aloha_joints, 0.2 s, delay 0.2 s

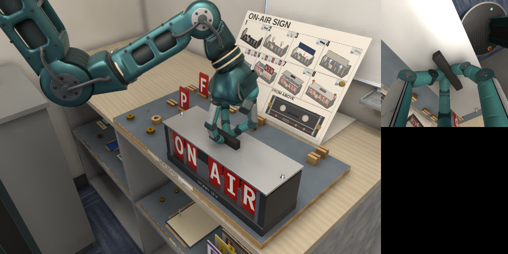R joints 10 10 105 -20 -84 -152, 454 -106 155, -8 2 -100, -73 68 7, 8, tips 0 -7 146, 18 10 152, -7 4 147. Torso joints 830. Base. Camera 213 -598 555, 25 78 -57, 94 -34 -6
[0.180, 0.173, 1.825, -0.353, -1.471, -2.651, 0.05, 0.000, -0.007, 0.146, 0.018, 0.010, 0.152, -0.007, 0.004, 0.147, 0.830, 0.000, 0.000, 0.000]

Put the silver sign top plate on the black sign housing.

[0.176, 0.169, 1.811, -0.356, -1.456, -2.642, 0.00, 0.000, -0.001, 0.142, -0.008, -0.005, 0.135, 0.006, -0.004, 0.137, 0.830, 0.000, 0.000, 0.000]
